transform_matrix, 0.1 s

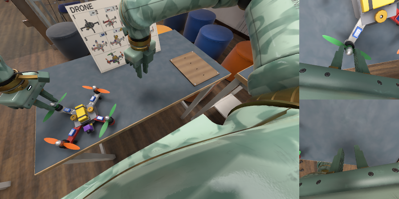R 439 -155 121, 0 0 -100, 36 -93 0, 26. L 495 224 83, 0 0 -100, -89 45 0, 26. Base. Head -29 60. Camera 150 -32 435, 44 -24 -87, -48 -88 0
right matrix: 0.932 0.362 -0.001 0.439 0.362 -0.932 0.001 -0.155 -0.001 -0.002 -1.000 0.121; gripper: 0.026
left matrix: -0.450 -0.893 0.002 0.495 -0.893 0.450 -0.002 0.224 0.000 -0.003 -1.000 0.083; gripper: 0.026
base: 0.000 0.000 0.000
head: -0.498 1.050

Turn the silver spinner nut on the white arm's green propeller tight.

right matrix: 0.932 0.362 -0.001 0.439 0.362 -0.932 0.001 -0.155 0.000 -0.002 -1.000 0.121
left matrix: -0.492 -0.871 0.001 0.494 -0.871 0.492 -0.002 0.223 0.001 -0.002 -1.000 0.083; gripper: 0.014
head: -0.496 1.049
